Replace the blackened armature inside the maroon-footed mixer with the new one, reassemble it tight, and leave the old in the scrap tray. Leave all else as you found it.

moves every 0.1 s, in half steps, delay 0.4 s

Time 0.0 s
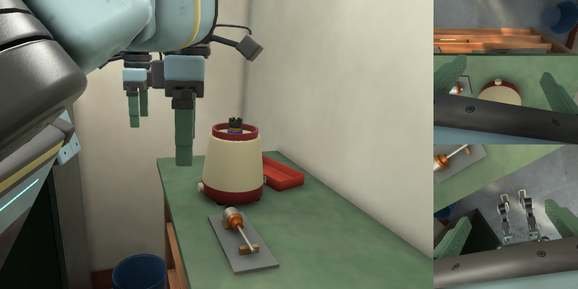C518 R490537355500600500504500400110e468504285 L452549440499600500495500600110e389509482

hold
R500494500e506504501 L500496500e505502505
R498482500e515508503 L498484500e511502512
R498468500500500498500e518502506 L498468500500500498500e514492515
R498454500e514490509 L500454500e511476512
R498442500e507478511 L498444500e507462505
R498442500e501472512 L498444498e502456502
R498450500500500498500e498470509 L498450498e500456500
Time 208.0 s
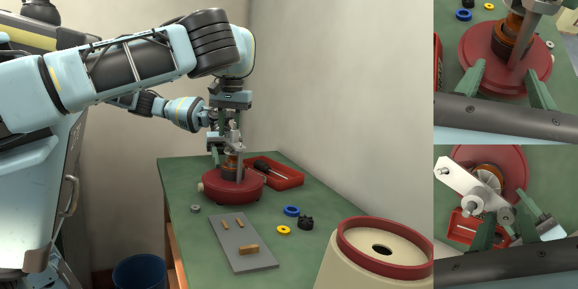C518 R511562461500600500403500525032e496501387 L511586464515545412401499483060e431555540

R502500502500386500500
R502502502500388500500
R502502502500388502500
R502502500500386500500e502506500
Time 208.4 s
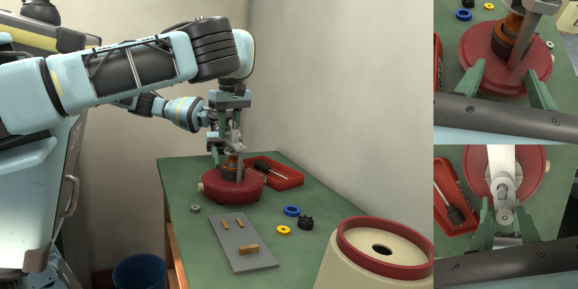C518 R511562462500600500416500445032e496503386 L511586464515545412401499483060e431555540

R502500500500386500500
R500500502500386500500
R500502502500388500500
R500502502500398500500
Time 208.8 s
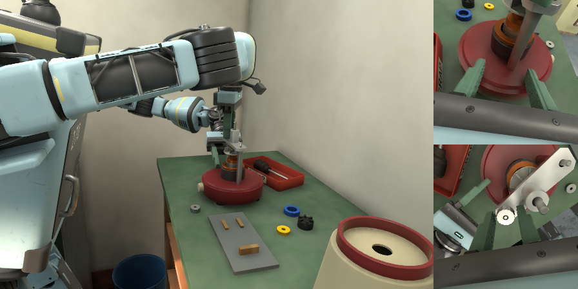C518 R511562462499600500484500401032e497506386 L511586464515545412401499483060e431555540

R502502500500416500500
R502502500500444500468
R502500502500474500500
hold
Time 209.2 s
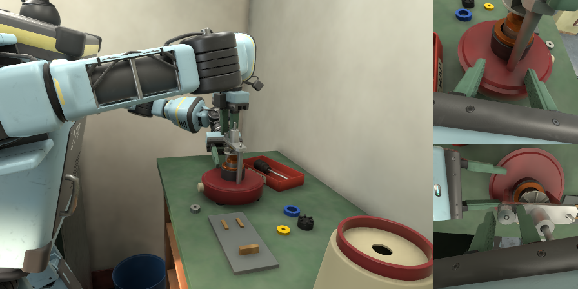C518 R510562462500600500562500422032e498508386 L511586464515545412401499483060e431554540

hold
R500500502500516500500
R500500502500542500500
R500500502500570500500
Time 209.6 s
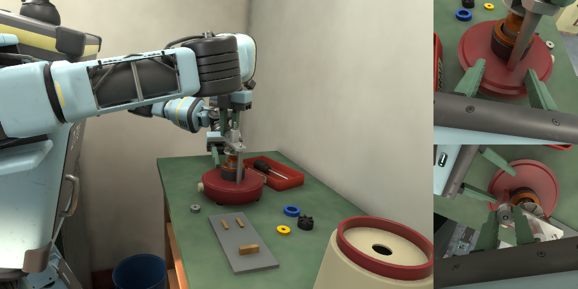C518 R511562461500600500585500448023e498509386 L511586464515545412401499483060e431554540

R500500502500594500500e497488503
R500500502500608500500
R500500502500612500500
R500500502500612500500
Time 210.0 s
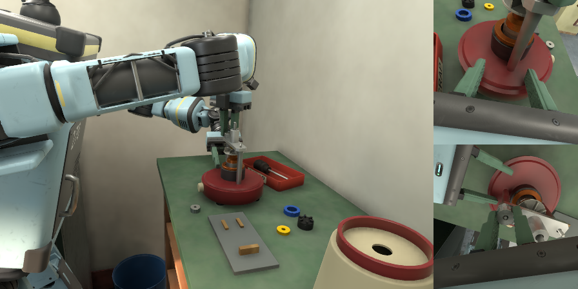C518 R511562461500600500573500431022e498509386 L511586464515545412401499483060e431554540

R500500502500614500500
R500500502500614502500e496484501
R500500500500612502500
R500500500500612500500
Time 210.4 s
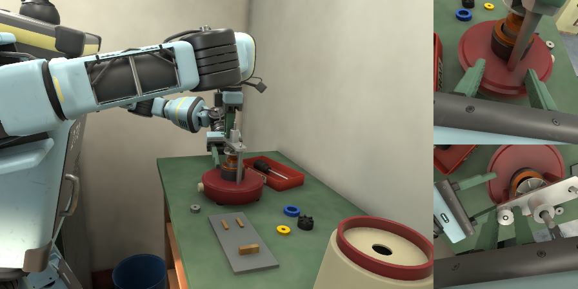C518 R511562462500600500503500400022e497507386 L511586464515545412401499483060e431554540

R500500500500614500500
R500500500500614500500
R500500500500612500500
R500500500500612500500
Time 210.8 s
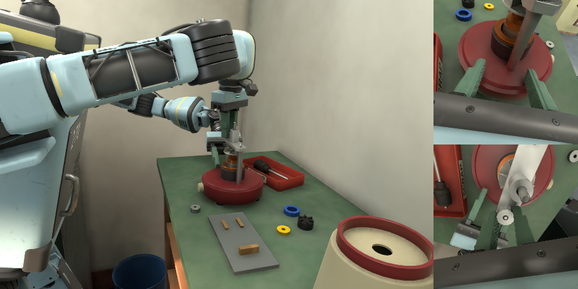C518 R511562462500600500428500431022e497504386 L511586464515545412401499483060e431554540

R500500500500614500500e494480501
R500500500500614500500
R500500500500614500500
R500500500500612500500
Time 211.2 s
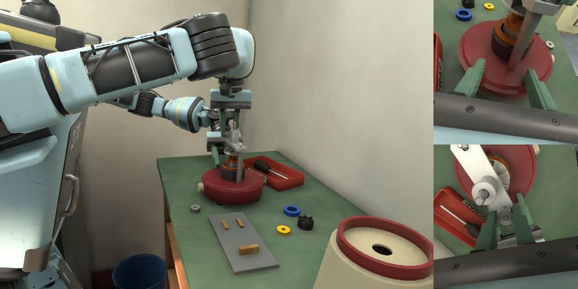C518 R511562462500600500400500507022e496502387 L511586464515545412401499483060e431554540

R498500500500612500500
R498500500500614500500
R498500500500614500500e489478505
R498500500500612500500
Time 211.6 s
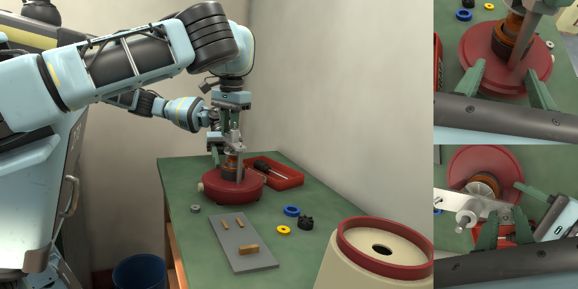C518 R511562462500600500439500579022e495498387 L511586464515545412401499483060e431555540

R498500500500612500500
R498500500500612500500
R498500500500612500500
R498500500500602500500
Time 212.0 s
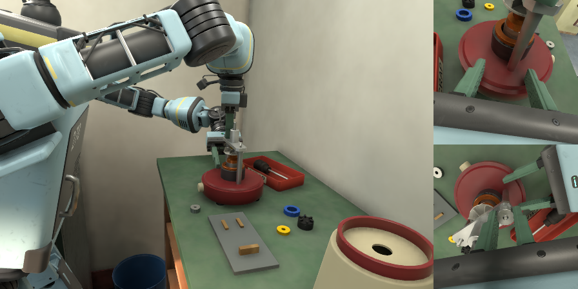C518 R511562462500600500518500598022e493495388 L511586464515545412401499483060e431555540

R500500502500584500500
R500500502500556500500
R500500502500526500500
hold
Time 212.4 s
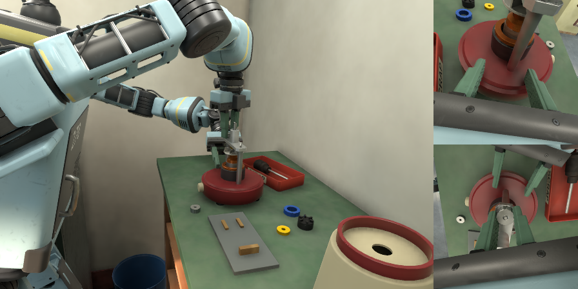C518 R511562462500600500584500554022e490491389 L511586464515545412401499483060e431554540

hold
R500500502500500500510
hold
hold
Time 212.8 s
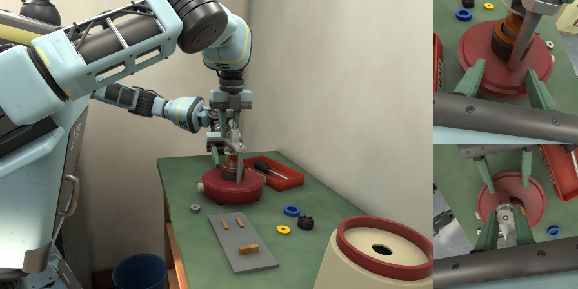C518 R511562462500600500597500522022e489489390 L511586464515545412401499483060e431554540

hold
R502502500500496500500
R502502500500474500500
R502502500500450500500
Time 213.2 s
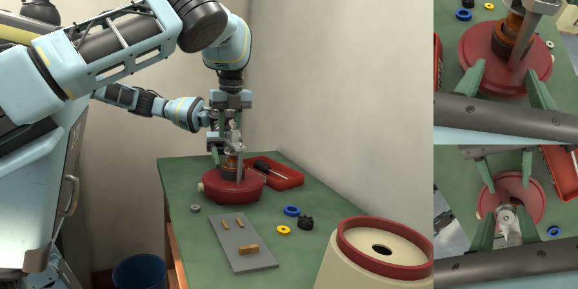C518 R511562462500600500597500522032e489489390 L511586464515545412401499483060e431554540

R500502502500424500500e505508497
R502500502500406500500
R502500502500398500500
R502502500500396500500
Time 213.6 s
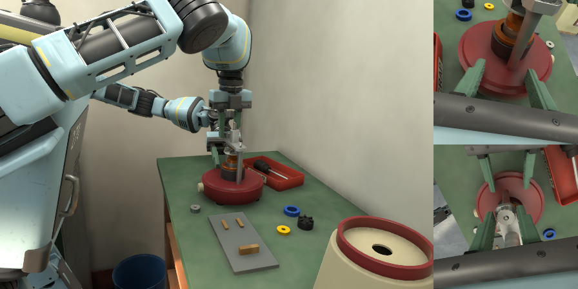C518 R511562462500600500594500535032e489489390 L511586464515545412401499483060e431554540

R502502500500396500500
R502502502500396500500
R502500502500398500500
R500500502500398500500
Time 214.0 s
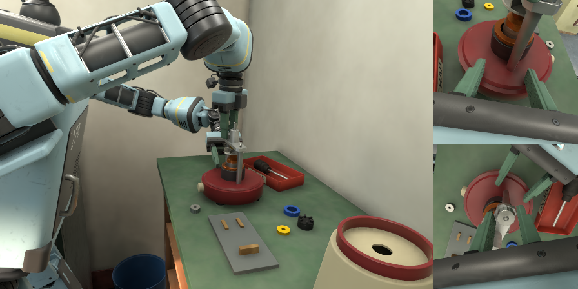C518 R511562462500600500550500586032e491492389 L511586464515545412401499483060e431554540

R500502500500396500500
R502502500500396500500
R502500500500396500500
R502502502500400500500
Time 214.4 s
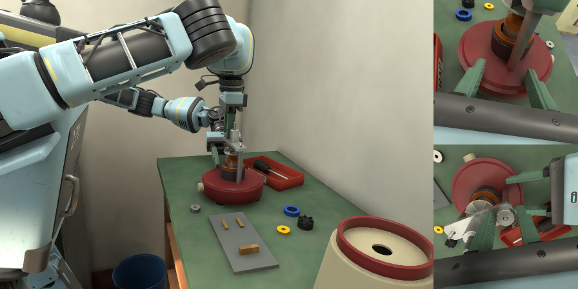C518 R511562462500600500477500597032e494496388 L511586464515545412401499483060e431554540

R500502502500414500500e502506500
R500502502500434500494
R500500502500462500500
R502502502500488500494
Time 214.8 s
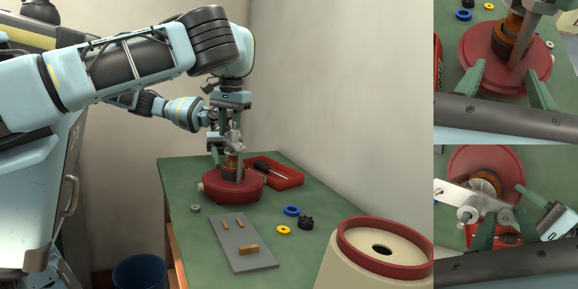C518 R511562462500600500416500554032e495500387 L511586464515545412401499483060e431554540

hold
R500502502500500502494
hold
R500502502500504500500
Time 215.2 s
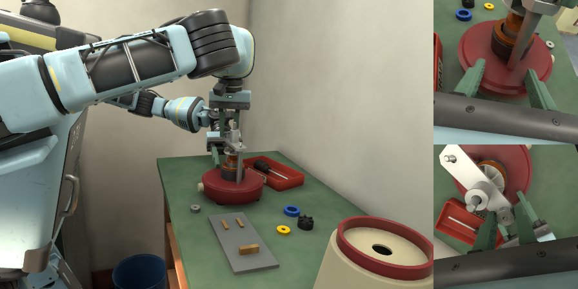C518 R511562461500600500401500516025e496501387 L511586464515545412401499483060e431554540

R500502502500524500500
R500502502500548500500
R500502502500570500500
R500502502500586500500
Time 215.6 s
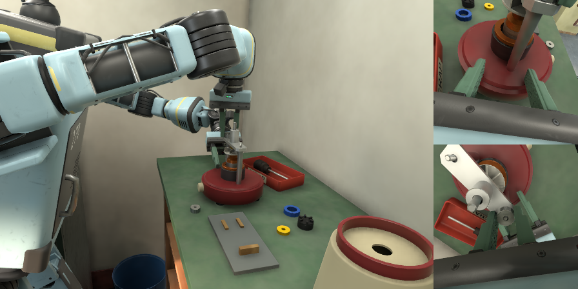C518 R511562461500600500401500516024e496501387 L511586464515545412401499483060e431554540

R500502502500594500500
R500502502500598500500
R500502502500598500500e491480504
R500502500500598500500
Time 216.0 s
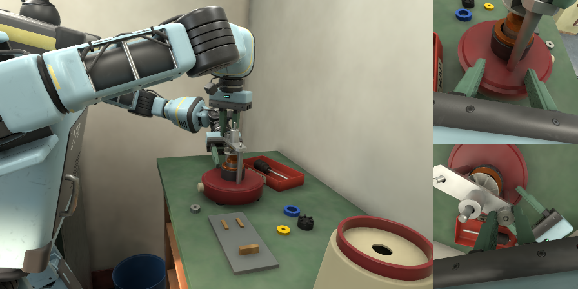C518 R511562462500600500416500554024e495500387 L511586464515545412401499483060e431554540

R500500502500598500504
R502500502500598500500
R502500502500600500500
R502500500500598500504
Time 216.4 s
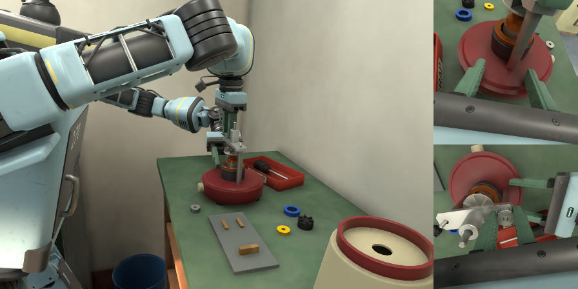C518 R511562462500600500471500596023e494497388 L511586464515545412401499483060e431554540

R502500500500582500500
R504500499500562500500
R502500500500536502504
hold
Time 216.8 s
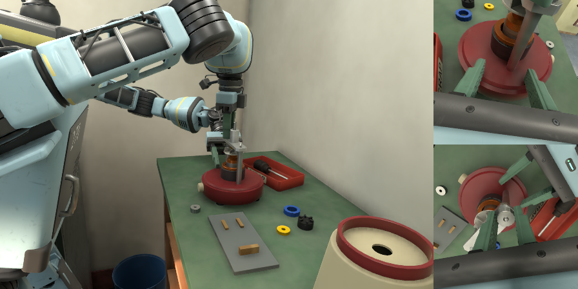C518 R510562462500600500540500591025e492494389 L511586464515545412401499483060e431554540

R502500500498504500500
hold
hold
hold
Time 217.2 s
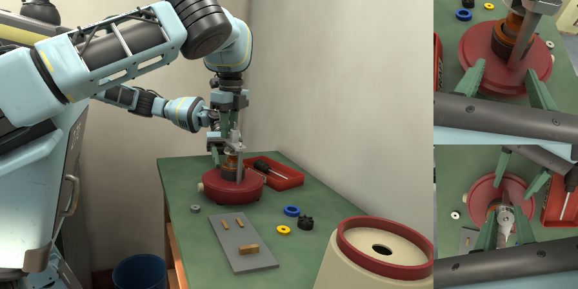C518 R511562462500600501571500571024e491492389 L511586464515545412401499483060e431554540

hold
hold
R502500498
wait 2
R502500498500502500490
hold
R502500498500510500500
R502500498500520500500
R502500498500528500500
R502500498500528500500
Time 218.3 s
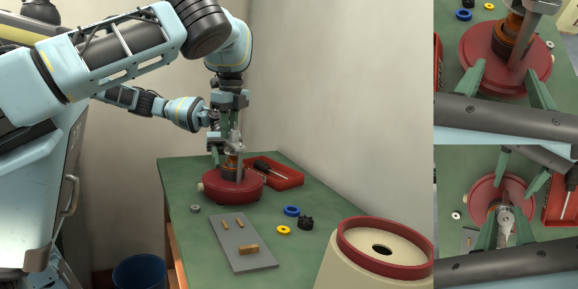C518 R511562462500600500571500570024e491492389 L511586464515545412401499483060e431554540

hold
R502500498498510500500
hold
hold
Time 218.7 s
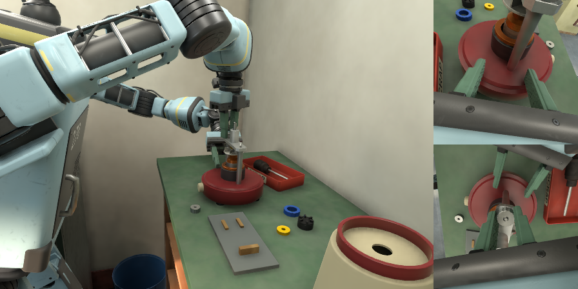C518 R511562462500600500578500563024e491491389 L511586464515545412401499483060e431554540

R502500498500504502510
R502500498500504502509
hold
R500502502
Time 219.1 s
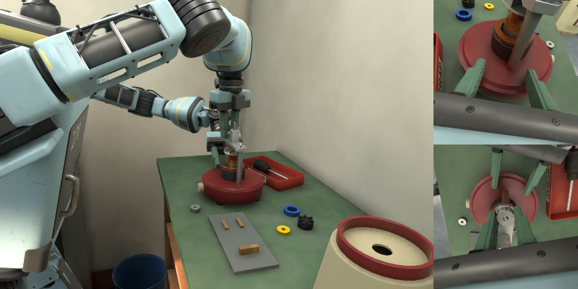C518 R511562462500600500582500558024e490491389 L511586464515545412401499483060e431554540

R500498502
R500478502
R502454500500492500500
R498444492500460500503
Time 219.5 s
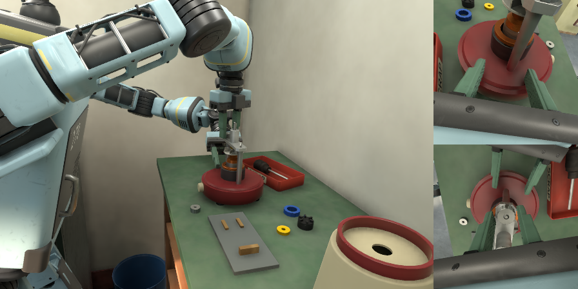C518 R511562461500600500582500557033e491491389 L511586464515545412401499483060e431554540

R490452484500428500500
R479490462500408500500
R470528441500400500500e525494437
R466548430500398500500
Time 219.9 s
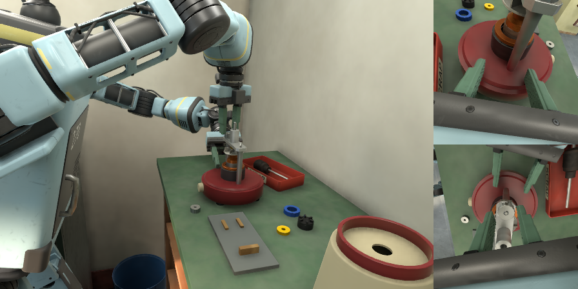C518 R511557461500600500581500558033e490489389 L511586464515545412401499483060e431554540

R464548430500396500500
R462548431498396500500
R462548433498396502500
R462548433500398502500
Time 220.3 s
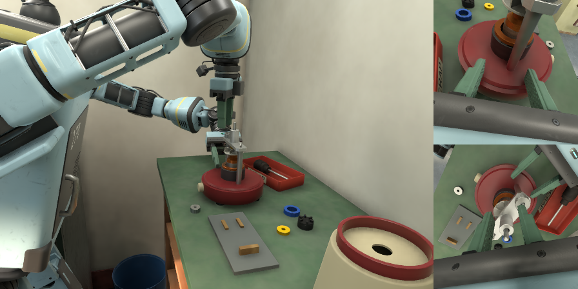C518 R506554454500600500532500595036e493486379 L511586464515545412401499483060e431554540

R464550432500398502500
R468554439500398500500e514530452
R475562452500398500500e513534466
R485572471498398500500e515546484
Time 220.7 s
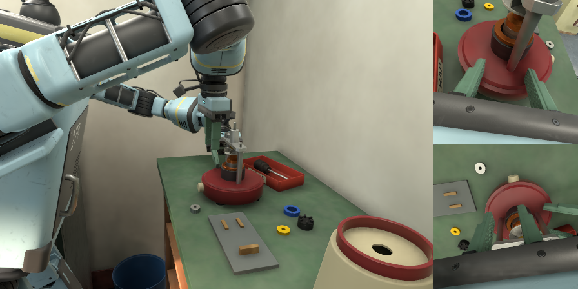C518 R498564438500600500457500590036e499490364 L511586464515545412401499483060e431554540

R493580485498402500500e516556498
R499566496500422500500e510542506
R500548500500446502500
R500524502500472500500
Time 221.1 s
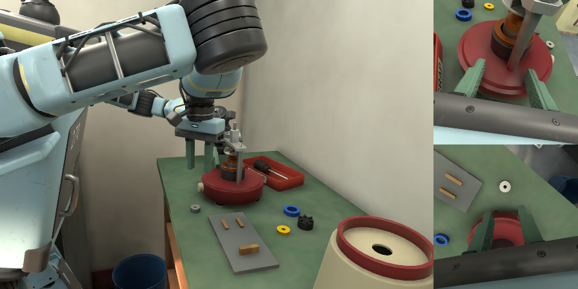C518 R491576426500600501406500535036e502497353 L511586464515545412401499483060e431554540

hold
hold
R502500500
R502502500
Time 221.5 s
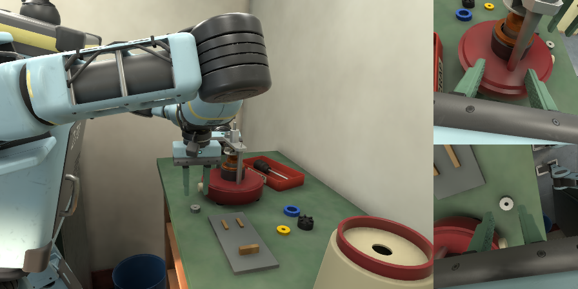C518 R490590424500600500402500478036e505506354 L511586464515545412401499483060e431554540

R502514500
R500528500
R500538500
R502538502
R502532500
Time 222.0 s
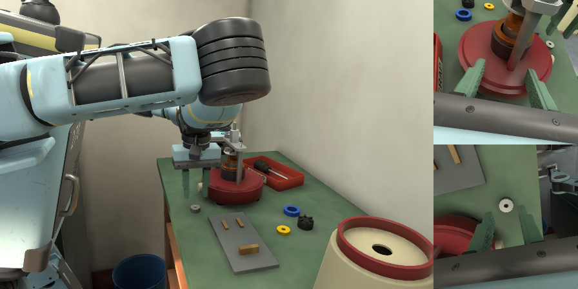C518 R490591424500600500403500474036e505507354 L511586464515545412401499483060e431554540

R502522500
R500512500
hold
hold
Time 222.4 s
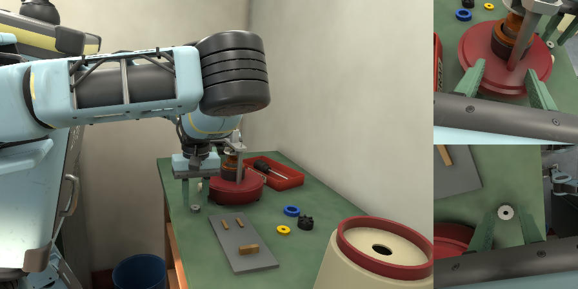C518 R490598423500600500403500475036e505511355 L511586464515545412401499483060e431554540

R502500502500500500464
hold
hold
hold
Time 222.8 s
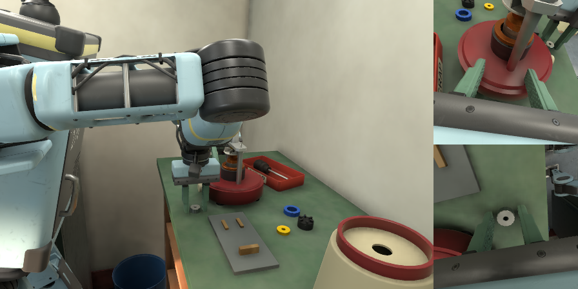C518 R490601423500600500403500475036e505513356 L511586464515545412401499483060e431554540

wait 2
R500480500
R500458500500494502500
R502432502500470502500
R502414502500440500500e491450486
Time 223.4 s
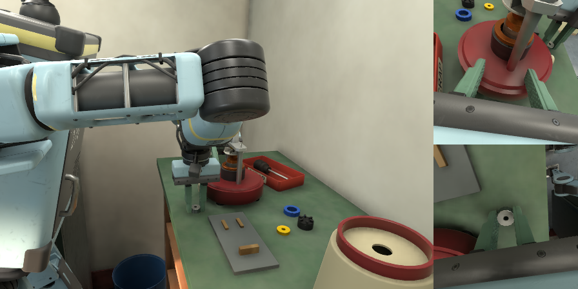C518 R490601423500600500403500475022e506513356 L511586464515545412401499483060e431554540

R507406505500416500500e489448488
R514408507500404500500e492466490
R528418516498402500500e499490494
R543428527500402500500e499496506
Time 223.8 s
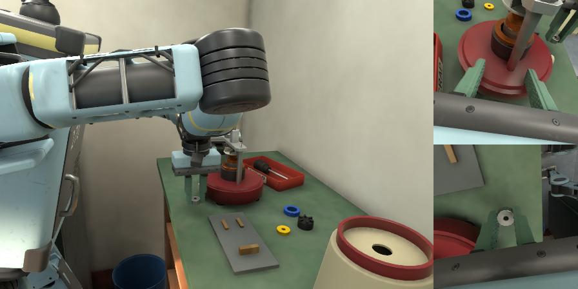C518 R490592423499600500406500466022e505509354 L511586464515545412401499483060e431554540

R553438535500402500500e498496521
R560442540500404500500e498496529
R563448541500406500500e498498537
R563450541500406500500
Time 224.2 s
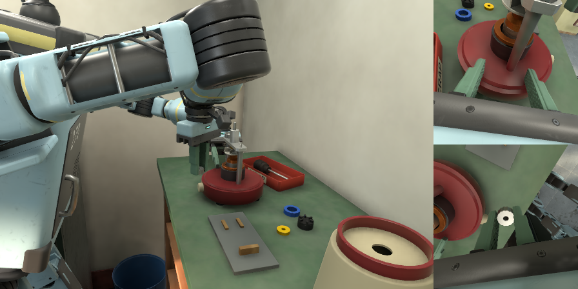C518 R493572425500600500447500415022e503501351 L511586464515545412401499483060e431555540

R563448541500406498500
R560450540500408498500
R555462535500412500500
R536500523500418500500
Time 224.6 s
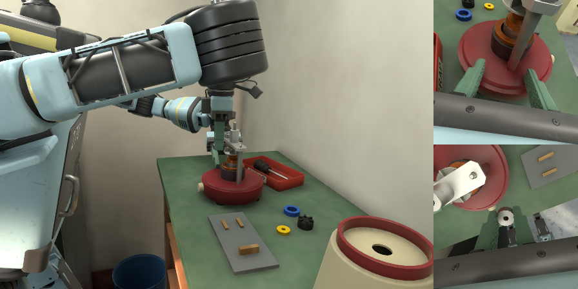C518 R505560433499600500515500401022e503501357 L511586464515545412401499483060e431554540

R519528510502432500500
R507526505502462500500
hold
hold
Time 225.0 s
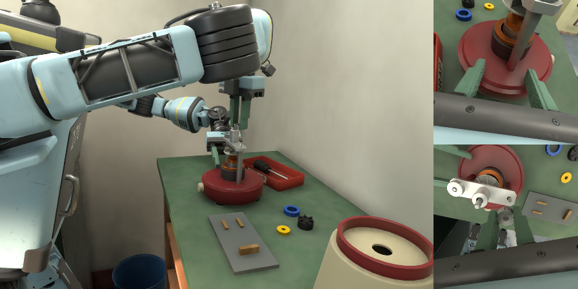C518 R517549441499600500573500432022e502501367 L511586464515545412401499483060e431554540

hold
hold
hold
hold
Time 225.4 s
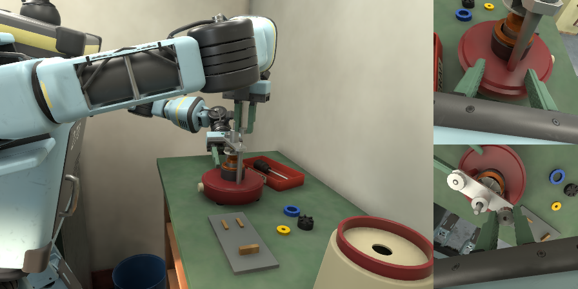C518 R519553442499600500591501458022e503504368 L511586464515545412401499483060e431554540

hold
R496512493
R495520485
R495524485
R498522490
R499520496
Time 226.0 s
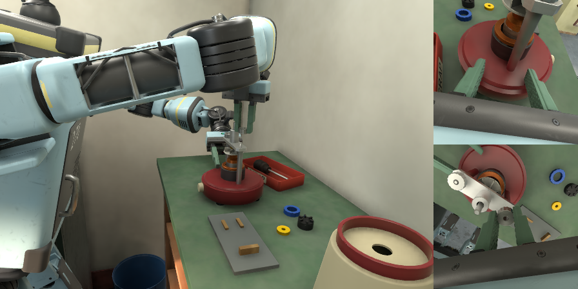C518 R519553443500600500591501458022e503504368 L511586464515545412401499483060e431554540

R500516498
R502510500
hold
hold
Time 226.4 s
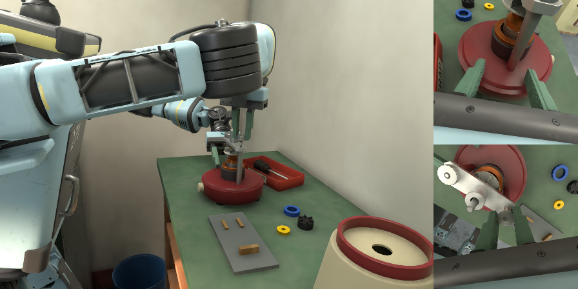C518 R518557440500600500591501458022e504506364 L511586464515545412401499483060e431554540

hold
R500504502
R500508502
R502512500
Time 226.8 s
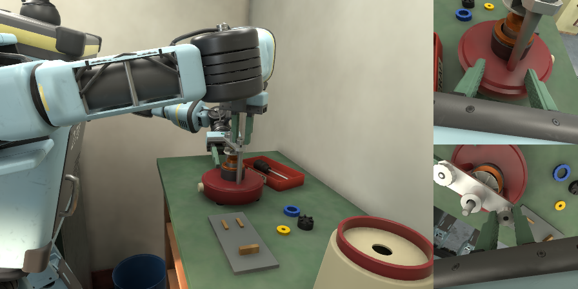C518 R518560439500600500591500458022e504508364 L511586464515545412401499483060e431554540

R502510500
R500506500
hold
hold
R502504500498526500500
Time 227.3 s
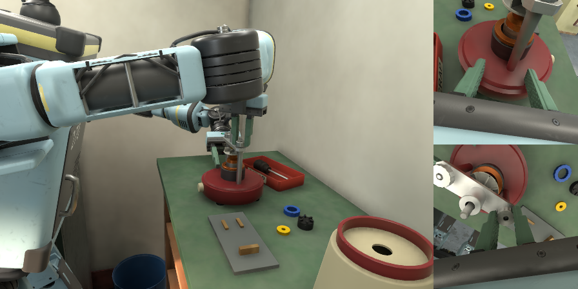C518 R518561440500600500591500458022e504508364 L511586464515545412401499483060e431554540

R502504500498554500500
R500504500500580500500
R500504500500598500500
R500504500498606500500
R500504500498608500500
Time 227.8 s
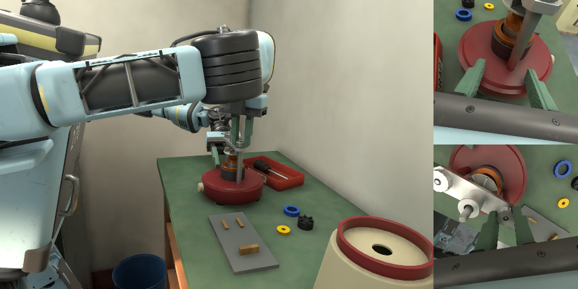C518 R518561440500600500585500447022e504508364 L511586464515545412401499483060e431554540

R500504500500610500500
R500504502500610500500
R500504502498608500500e496486501
R500504502500608500500
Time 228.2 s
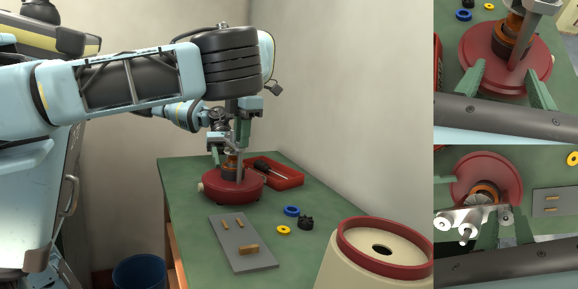C518 R518561439500600500530500405022e504507364 L511586464515545412401499483060e431554540

R500504502500610500500
R500504502500608500500
R501504504500608500500e495484503
R501504504500608500500
